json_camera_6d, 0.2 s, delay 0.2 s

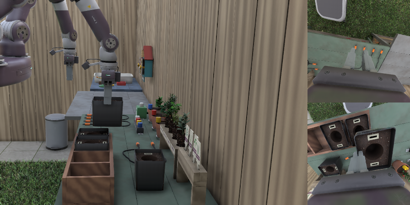R -179 -7 1321, -6 97 22, -10 -23 97, 3. L -449 -133 1821, -4 98 19, -14 -19 97, 24. Base. Camera 495, 4 -98 -19
{"right": {"position": [-0.179, -0.007, 1.321], "rotation": [-0.993, -0.032, -0.115, -0.105, -0.227, 0.968], "gripper": 0.003}, "left": {"position": [-0.449, -0.133, 1.821], "rotation": [-0.990, -0.013, -0.144, -0.138, -0.195, 0.971], "gripper": 0.024}, "base": [0.000, 0.000, 0.000]}

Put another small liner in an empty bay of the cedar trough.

{"right": {"position": [-0.184, 0.012, 1.220], "rotation": [-0.992, -0.032, -0.123, -0.113, -0.226, 0.967], "gripper": 0.004}, "left": {"position": [-0.449, -0.133, 1.821], "rotation": [-0.990, -0.013, -0.144, -0.138, -0.195, 0.971], "gripper": 0.024}, "base": [0.000, 0.000, 0.000]}
